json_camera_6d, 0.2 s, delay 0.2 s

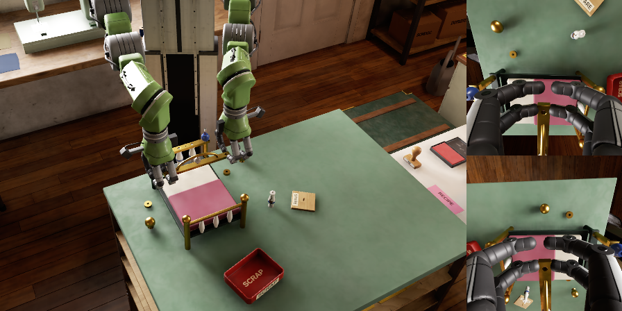R -192 62 1295, -3 73 68, -47 -61 64, 8, tips 18 -17 128, 18 7 127, -18 15 130, -18 -14 130. L -1 -2 1373, -3 73 68, 46 61 -64, 7, tips 18 16 128, 18 -7 127, -18 -15 130, -18 14 130. Base. Camera 1117, 3 -73 -69
{"right": {"position": [-0.192, 0.062, 1.295], "rotation": [-0.884, 0.298, -0.361, -0.467, -0.611, 0.639], "gripper": 0.008, "thumb": [0.018, -0.017, 0.128], "index": [0.018, 0.007, 0.127], "middle": [-0.018, 0.015, 0.130], "ring": [-0.018, -0.014, 0.130]}, "left": {"position": [-0.001, -0.002, 1.373], "rotation": [0.885, -0.294, 0.361, 0.464, 0.613, -0.639], "gripper": 0.007, "thumb": [0.018, 0.016, 0.128], "index": [0.018, -0.007, 0.127], "middle": [-0.018, -0.015, 0.130], "ring": [-0.018, 0.014, 0.130]}, "base": [0.000, 0.000, 0.000]}

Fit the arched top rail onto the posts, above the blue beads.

{"right": {"position": [-0.234, 0.000, 1.348], "rotation": [-0.884, 0.299, -0.359, -0.466, -0.618, 0.633], "gripper": 0.008, "thumb": [0.018, -0.017, 0.128], "index": [0.018, 0.007, 0.126], "middle": [-0.018, 0.008, 0.126], "ring": [-0.018, -0.007, 0.126]}, "left": {"position": [-0.043, -0.064, 1.425], "rotation": [0.885, -0.295, 0.359, 0.463, 0.618, -0.635], "gripper": 0.007, "thumb": [0.019, 0.016, 0.129], "index": [0.018, -0.007, 0.127], "middle": [-0.018, -0.007, 0.127], "ring": [-0.018, 0.006, 0.126]}, "base": [0.000, 0.000, 0.000]}
